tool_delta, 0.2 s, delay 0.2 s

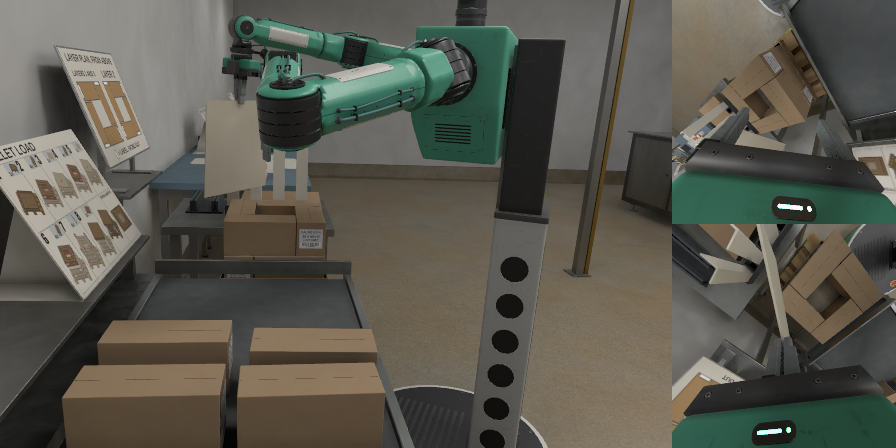R -290 69 1675, -5 100 2, 85 5 -53, 2. L -124 164 1332, -2 91 42, -65 31 -70, 99. Base. Camera 1267, 1 26 97, 100 -4 0

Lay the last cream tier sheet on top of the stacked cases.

R522555513528490490498 L500499500 B500500500
